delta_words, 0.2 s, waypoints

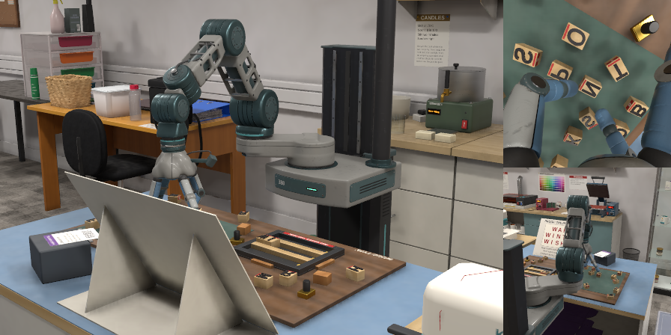R -187 507 1588, 3 100 -3, -87 1 -49, 40, tips 0 -30 157, 124 0 138, 0 29 157, -124 0 139. Base. Camera 585, 0 24 97, 100 1 0

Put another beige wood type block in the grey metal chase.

R down 13 near 4 tipnear 1 open 1t500500500i500500500m500500500r500500500 B500500500
